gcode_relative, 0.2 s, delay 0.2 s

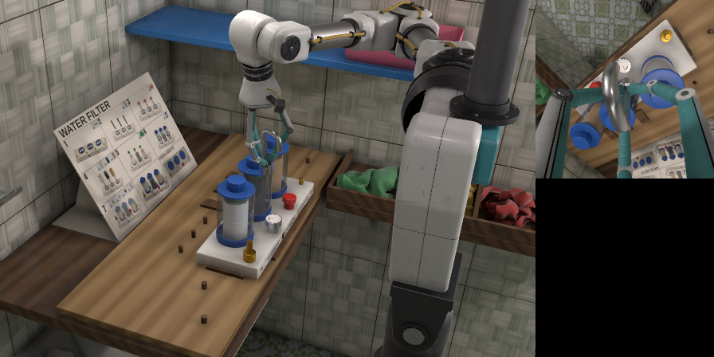R 395 -336 1035, -7 -15 -99, 93 34 -12, 6, tips 0 -7 199, 9 6 199, -9 6 199. Base. Camera -25 841 1702, 29 -82 -50, -93 -36 5

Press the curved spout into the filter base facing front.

G91 G1 X-2.5 Y-52.5 Z-6.6 A0.1 B0.4 C4.8 S5.4
